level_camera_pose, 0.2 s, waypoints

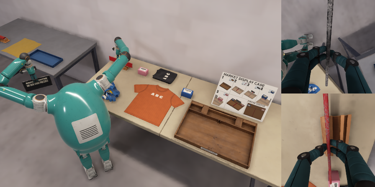R -227 1286 1774, 1 100 0, 49 0 87, 2, tips 0 -9 145, 12 10 146, -12 10 147. L -903 1157 1324, 0 100 0, -47 0 88, 2, tips 0 9 145, 12 -10 146, -12 -10 146. Base. Camera 2176, -1 71 71, 100 1 0
R443822694501600500549500587002t500500500i500500500m500500500 L274789581500600500453500588002t500500500i500500500m500500500 B500500500

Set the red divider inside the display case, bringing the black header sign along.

R443817693501600500549500587000t500525485i500480490m500478489 L274789581500600500453500588000t500478488i500519490m500520489
